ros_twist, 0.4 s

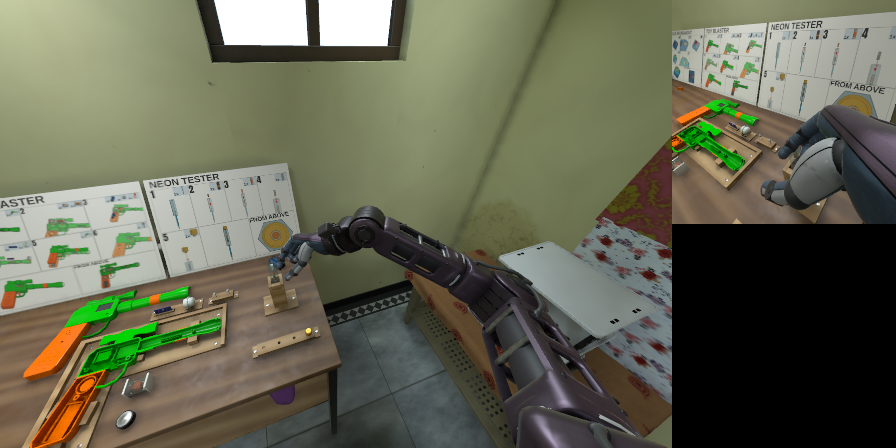R 471 39 194, -35 66 -67, 90 44 -3, 15, tips 13 20 105, 12 59 105, 6 37 62, -8 34 55, -18 33 50. Base. Camera 137 -16 560, 79 -13 -61, -16 -99 0

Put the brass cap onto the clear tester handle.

twist: {linear: {x: -0.075, y: -0.113, z: -0.133}, angular: {x: -0.01, y: -0.04, z: 0.06}}
gripper: {position: 0.015}
thumb: {thumb_x: 0.000, thumb_y: 0.000, thumb_z: 0.000}
index: {index_x: 0.000, index_y: 0.000, index_z: 0.000}
middle: {middle_x: 0.000, middle_y: 0.000, middle_z: 0.000}
ring: {ring_x: 0.000, ring_y: 0.000, ring_z: 0.000}
little: {little_x: 0.000, little_y: 0.000, little_z: 0.000}
cmd_vel: {linear: {x: 0.000, y: 0.000}, angular: {z: 0.000}}
